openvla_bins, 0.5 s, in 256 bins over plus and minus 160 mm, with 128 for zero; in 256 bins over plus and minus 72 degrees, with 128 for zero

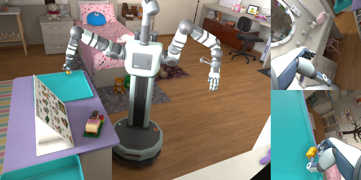R -579 -157 1823, 10 72 68, -73 -41 55, 16, tips 14 18 91, 14 58 91, 6 37 58, -8 34 52. L 473 -30 1320, -6 84 53, 14 -52 84, 81, tips 13 10 103, 18 -89 104, 3 -90 105, -11 -90 102. Base. Camera 1688, 6 -84 -53

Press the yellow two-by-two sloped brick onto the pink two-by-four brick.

135 118 46 131 97 108 4 128 128 128 128 128 128 128 128 126 128 128 126 129 129 128 128 128 128 255 128 128 128 128 128 128 128 128 128 128 128 128 128 128 128
